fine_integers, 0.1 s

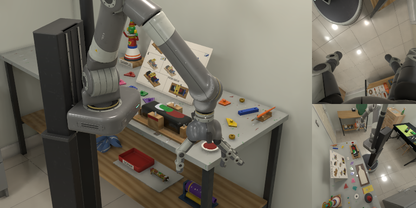R 491 -152 145, 0 0 -100, 86 51 0, 127, tips 0 -77 176, 30 123 159, 0 74 178, -30 123 159. Base. Camera 728 -1299 950, -29 85 -45, 95 32 -1
49054,-15223,14490,-15584,-27268,28,12743,0,-7679,17603,3034,12298,15861,0,7394,17815,-3034,12299,15860,0,0,0

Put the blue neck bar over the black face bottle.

49039,-15238,14496,-15591,-27273,15,12779,0,-7673,17610,3034,12508,15660,0,7432,17808,-3034,12509,15659,-10,-1,1072
